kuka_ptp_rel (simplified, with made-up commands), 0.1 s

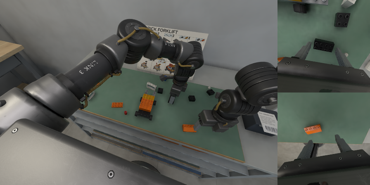R joints 107 27 -113 134 -69 1 -2, 390 -190 100, 0 0 -100, 27 -96 0, 70. L joints 96 -11 -114 63 -70 16 70, 558 -36 53, 0 0 -100, 99 -10 0, 77. Torso joints 775. Base. Head 19 52. Camera 121 25 584, 59 20 -78, 33 -94 0

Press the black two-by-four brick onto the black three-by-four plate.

L: PTP_REL {A1 -0.30, A2 -0.04, A3 -0.12, A4 -0.15, A5 0.15, A6 -0.19, A7 -0.07}
